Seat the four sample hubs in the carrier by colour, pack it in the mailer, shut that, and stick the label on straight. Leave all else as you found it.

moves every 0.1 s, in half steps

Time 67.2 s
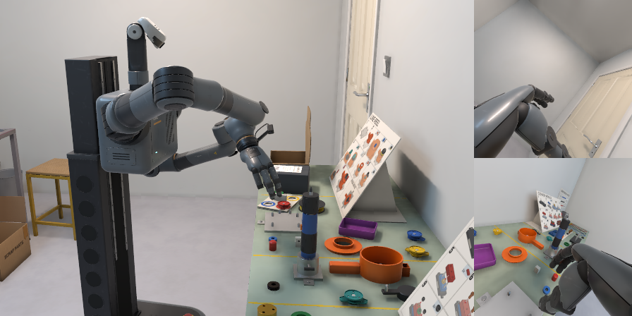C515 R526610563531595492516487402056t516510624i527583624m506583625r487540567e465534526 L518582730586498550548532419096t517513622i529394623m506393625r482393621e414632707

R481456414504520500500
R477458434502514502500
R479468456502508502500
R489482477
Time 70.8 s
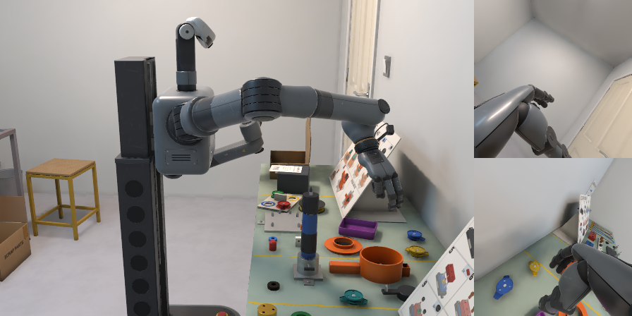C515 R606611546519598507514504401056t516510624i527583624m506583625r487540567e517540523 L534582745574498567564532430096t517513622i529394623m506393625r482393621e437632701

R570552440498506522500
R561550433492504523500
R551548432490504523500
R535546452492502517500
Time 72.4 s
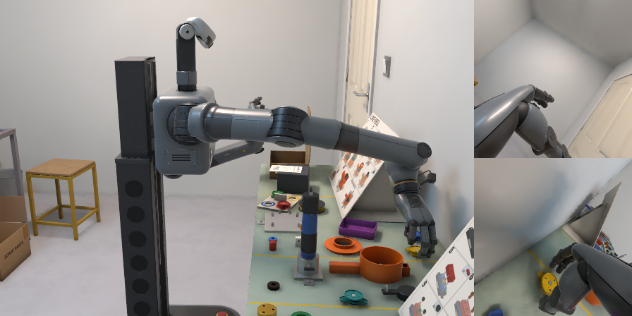C515 R620637530500600500511500401056t516510624i527583624m506583625r487540567e534559539 L534582745574498567564532430096t517513622i529394623m506393625r482393621e437632701

R500510500
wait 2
Rt500503500i500497500m500497500
Rt500505500i500495500m500495500
Rt500505500i500495500m500495500
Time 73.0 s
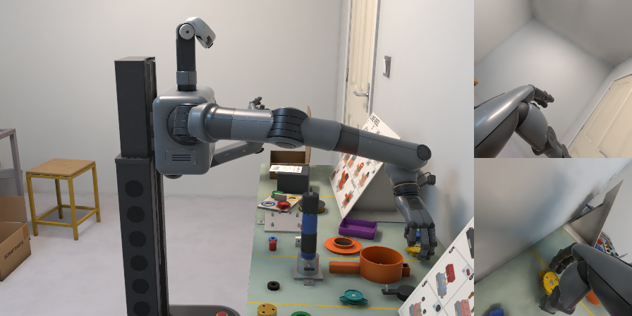C515 R620637530500600500511500401052t516512624i527580624m506581625r487540567e534560539 L534582745574498567564532430096t517513622i529394623m506393625r482393621e437632701

Rt500504500i500495500m500495500
Rt500504500i500496500m500495500
Rt500504500i500496500m500495500
Rt500504500i500496500m500495500
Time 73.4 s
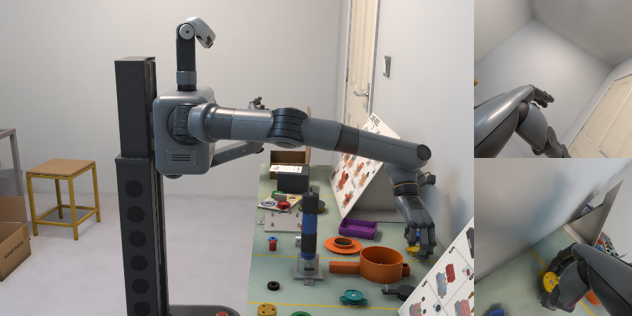C515 R620637530500600500511500401041t517517624i526575624m506574625r487540567e534560539 L534582745574498567564532430096t517513622i529394623m506393625r482393621e437632701

Rt500505500i500496500m500495500
Rt500505500i500496500m500495500
Rt500500499i500496500m500499500
Rt500504499i500499500m500498499
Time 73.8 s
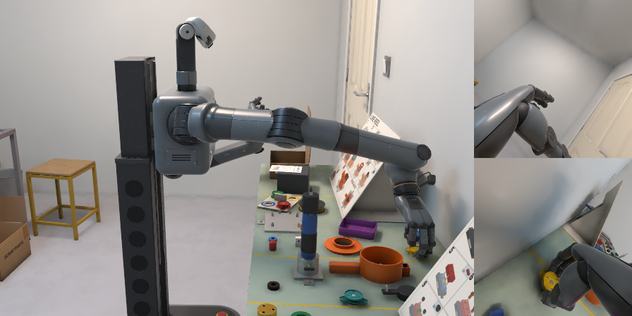C515 R620637530500600500511500401035t517519624i526571625m506571625r487540567e534560539 L534582745574498567564532430096t517513622i529394623m506393625r482393621e437632701

Rt501510498i500498499m500496498r500500498
Rt501517497i500495499m500493498r500500497
Rt501517497i500493499
Rm500492498r500500497
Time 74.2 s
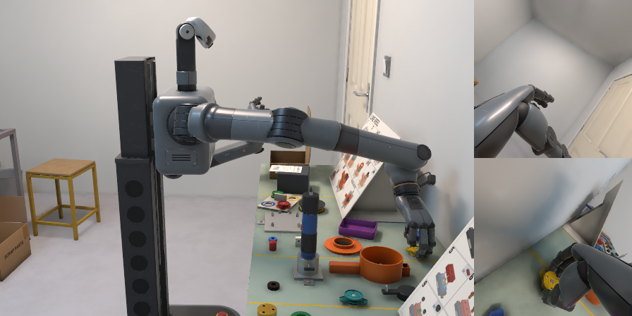C515 R620637530500600500511500401032t517522623i526571625m506571625r487540564e534560539 L534582745574498567564532430096t517513622i529394623m506393625r482393621e437632701

Ri499492498m500491497r500500497
Rr500500497
Rr500500497
hold
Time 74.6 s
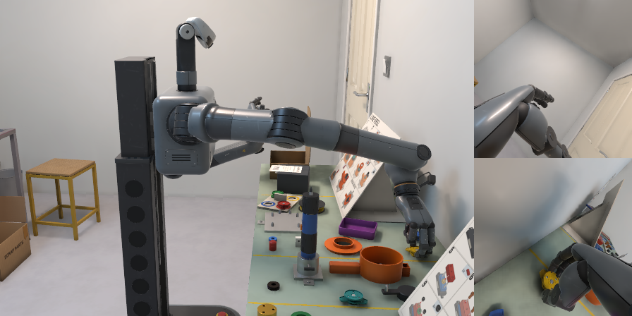C515 R620637530500600500511500401032t517522624i526571624m506570624r487540560e534560539 L534582745574498567564532430096t517513622i529394623m506393625r482393621e437632701

R500496500r500501497
R500478500
R498456502
R487440511504494500500r500501499
